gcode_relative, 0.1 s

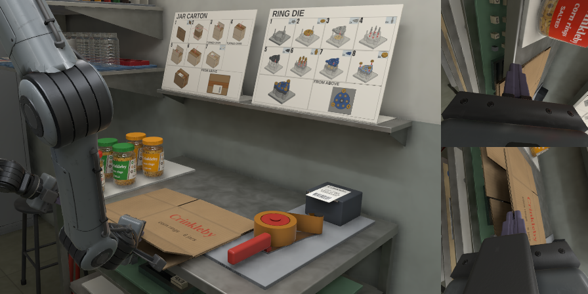R 366 -136 58, 64 68 -36, 46 3 89, 3. L 358 206 27, 81 -4 -59, 59 -3 81, 0. Base. Camera -104 -958 525, 64 72 -26, 75 -66 1

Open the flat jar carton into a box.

T1 G91 G1 X0.0 Y0.0 Z0.0 A0.0 B0.0 C0.0 S0.1
T2 G91 G1 X0.0 Y-1.1 Z-5.0 A0.0 B0.0 C0.3 S0.0
